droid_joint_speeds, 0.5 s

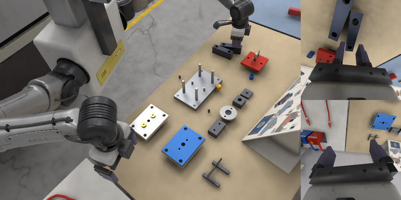R joints -5 125 20 109 127 -90 27, 388 -408 370, 0 0 -100, 0 100 0, 94. L joints 86 64 -95 99 87 -82 37, 513 399 66, 0 0 -100, -3 100 0, 32. Torso joints 304. Base. Camera 650 -594 967, -35 49 -80, 90 40 -15

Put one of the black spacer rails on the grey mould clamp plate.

[0.00, 0.00, 0.00, 0.00, 0.00, 0.00, 0.00, 0.00, -0.06, -0.01, -0.01, -0.01, -0.03, 0.06, 0.02, 0.65, 0.000, 0.000, 0.000, 0.000]
